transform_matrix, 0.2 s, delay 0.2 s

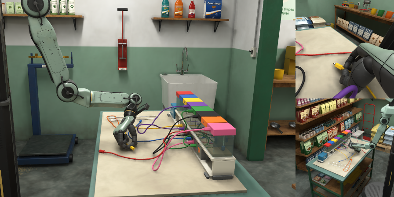R 454 -197 17, 16 -44 -88, -94 -34 0, 0, tips 23 48 127, 25 66 129, 8 54 75, -14 52 67. Base. Camera 31 -1440 595, 37 90 -24, 93 -37 2
matrix: 0.303 -0.940 0.159 0.454 -0.831 -0.342 -0.438 -0.197 0.466 0.000 -0.885 0.017; gripper: 0.000; thumb: 0.023 0.048 0.127; index: 0.025 0.066 0.129; middle: 0.008 0.054 0.075; ring: -0.014 0.052 0.067
base: 0.000 0.000 0.000

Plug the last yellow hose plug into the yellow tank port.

matrix: 0.303 -0.940 0.159 0.454 -0.830 -0.342 -0.439 -0.196 0.467 0.001 -0.884 0.053; thumb: 0.025 0.061 0.121; index: 0.028 0.053 0.123; middle: 0.008 0.055 0.073; ring: -0.014 0.053 0.065
